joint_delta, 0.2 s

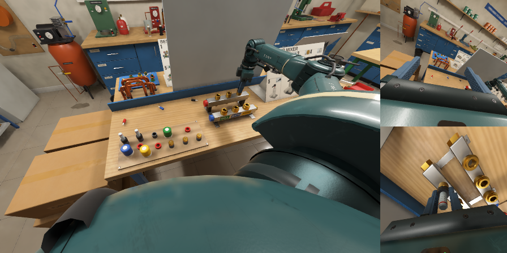R joints 69 72 -68 54 -96 87 116, 441 -633 113, 2 0 -100, -71 71 -1, 26. L joints 70 45 -8 137 67 -96 -127, 406 193 509, 88 -42 -23, -36 -90 25, 110. Torso joints 482. Base. Head -35 50. Camera 93 -45 518, 53 -37 -76, -58 -82 0

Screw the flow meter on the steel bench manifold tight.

R500501500500500501499515 L500500499500499500500500 B500500500 E501500
